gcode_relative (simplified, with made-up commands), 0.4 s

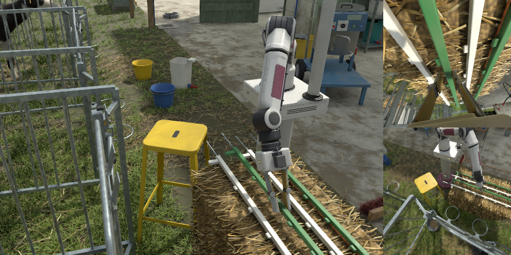R 365 649 765, 0 53 -85, -100 0 0, 28. Camera 911 1394 1533, -27 -83 -48, -95 31 0

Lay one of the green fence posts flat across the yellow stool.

G91 G1 X3.9 Y-8.1 Z3.2 A0.0 B0.0 C0.0 S0.3
